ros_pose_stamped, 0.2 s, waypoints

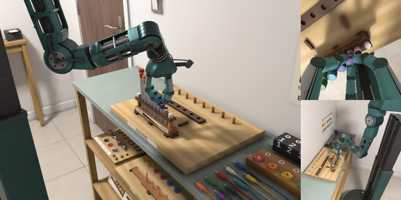R 333 -238 141, 0 -1 -100, -97 -22 0, 11, tips 0 -15 151, 11 7 151, -12 7 151. Base. Camera -360 -800 573, 67 60 -44, 65 -76 -5
pose: {position: {x: 0.3330, y: -0.2375, z: 0.1406}, orientation: {x: 0.782, y: -0.623, z: 0.001, w: 0.003}}
gripper: {position: 0.0112}
thumb: {thumb_x: 0.0000, thumb_y: -0.0148, thumb_z: 0.1508}
index: {index_x: 0.0114, index_y: 0.0066, index_z: 0.1510}
middle: {middle_x: -0.0119, middle_y: 0.0069, middle_z: 0.1508}
base: {forward: 0.0000, left: 0.0000, turn_left: 0.000}

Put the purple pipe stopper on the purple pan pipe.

pose: {position: {x: 0.3322, y: -0.2372, z: 0.1420}, orientation: {x: 0.782, y: -0.624, z: 0.002, w: 0.001}}
gripper: {position: 0.0364}
thumb: {thumb_x: 0.0000, thumb_y: 0.0180, thumb_z: 0.1274}
index: {index_x: -0.0275, index_y: -0.0160, index_z: 0.1124}
middle: {middle_x: 0.0269, middle_y: -0.0152, middle_z: 0.1130}
